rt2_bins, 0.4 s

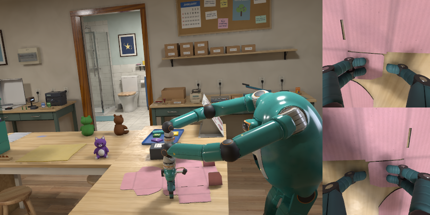R 596 -168 1, 0 8 -100, -3 100 8, 40, tips 0 -29 129, 12 28 130, -12 28 130. L 588 191 0, 1 -8 -100, -2 100 -8, 39, tips 0 29 128, 12 -28 130, -12 -28 130. Base. Camera 524 1587 732, 6 -98 -21, -100 -4 -8

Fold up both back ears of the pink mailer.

0 129 134 128 128 128 128 175 128 128 128 128 128 128 128 127 129 128 121 128 128 128 128 173 128 129 130 128 128 128 128 128 128 128 128 128
